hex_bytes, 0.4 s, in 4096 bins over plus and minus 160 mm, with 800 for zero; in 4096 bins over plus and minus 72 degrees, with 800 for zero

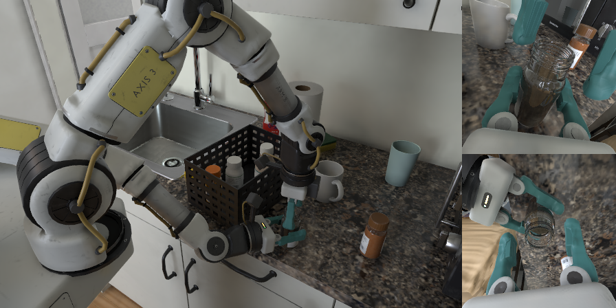R 129 501 551, 0 100 0, 36 0 93, 62. L 134 550 556, 93 8 36, 36 0 -93, 40. Camera 600, -1 54 84, 100 1 0

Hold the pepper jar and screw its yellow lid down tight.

9638A952E7FC7FE849240800800800800800800FCC
